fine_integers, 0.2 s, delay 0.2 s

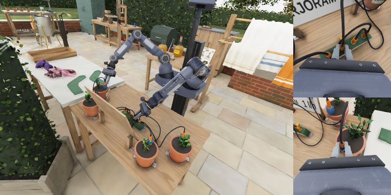R 636 -387 164, 66 28 -70, 39 -92 0, 15. L 676 30 71, 59 -39 -71, -56 -83 -1, 16. Base. Camera 1210 541 759, -64 -51 -57, -66 74 8
63601,-38719,16426,-27094,-5535,-11340,1456,67550,2973,7082,25954,-8017,10774,1572,0,0,0

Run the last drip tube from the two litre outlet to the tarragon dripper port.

63573,-38745,16592,-27090,-5527,-11351,3156,67546,2956,7170,25943,-8015,10782,3155,-22,-4,0
